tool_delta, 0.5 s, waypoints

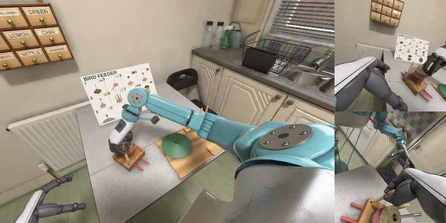R -170 466 313, -4 100 0, -71 -3 -71, 1, tips 16 38 124, 21 52 125, 4 55 125. L -293 473 165, 58 57 58, 71 0 -71, 96, tips 15 12 123, 21 -106 124, 4 -106 125. Base. Head -45 41. Camera 1368, 0 65 76, 100 0 0

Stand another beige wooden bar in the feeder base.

R499502511500500500499t500511496i499494498m501494497 L500500500 E501500
